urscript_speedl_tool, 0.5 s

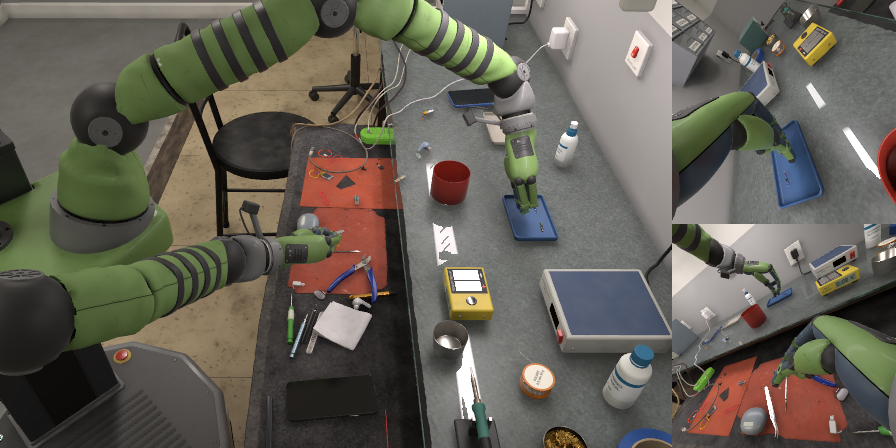R -32 790 831, 19 50 84, 97 0 -23, 0, tips 17 34 146, 16 55 144, 6 34 76. L 368 765 884, 25 97 1, -5 0 100, 0, tips 16 -34 146, 15 -50 143, 7 -34 79. Camera 895, 0 68 73, 100 0 0

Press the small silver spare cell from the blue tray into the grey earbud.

speedl(in_tool([0.035, 0.021, -0.047, 0.02, 0.20, 0.04]), a=5) # right
rq_move(255) # right
set_thumb([0.000, 0.000, 0.000]) # right
set_index([0.000, 0.000, 0.000]) # right
set_middle([0.000, 0.000, 0.000]) # right
speedl(in_tool([0.000, -0.016, -0.101, 0.00, 0.00, 0.00]), a=5) # left
rq_move(255) # left
set_thumb([0.000, 0.000, 0.000]) # left
set_index([0.000, 0.000, 0.000]) # left
set_middle([0.000, 0.000, 0.000]) # left
